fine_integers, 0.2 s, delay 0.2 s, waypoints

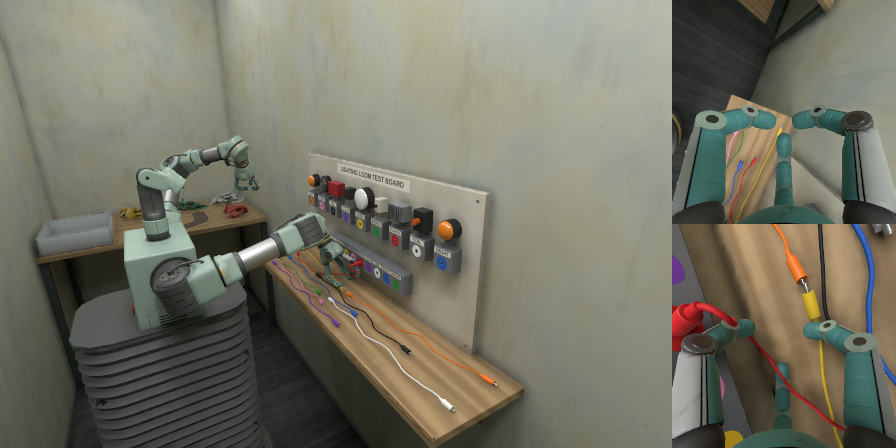R 606 -70 21, 31 -50 -81, -42 69 -59, 61, tips 0 -45 146, 31 15 145, -33 16 145. L 434 483 286, 29 51 -81, 40 71 58, 21, tips 0 19 133, 16 -9 133, -16 -9 133. Base. Camera -1 -1140 640, 44 84 -31, 88 -48 -4
60590,-7043,2146,-7710,27264,-8821,6120,0,-4478,14621,3142,1489,14451,-3262,1584,14457,43447,48282,28601,7293,27517,8848,2110,0,1875,13268,1623,-915,13268,-1587,-903,13268,0,0,0

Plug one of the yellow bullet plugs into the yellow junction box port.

59830,-6183,3036,-8041,27761,-7770,5249,0,-4578,14756,1118,655,13404,-984,608,13385,43557,48229,28594,7286,27638,8719,2149,0,1891,13280,1651,-922,13283,-1615,-910,13283,-16,-26,5
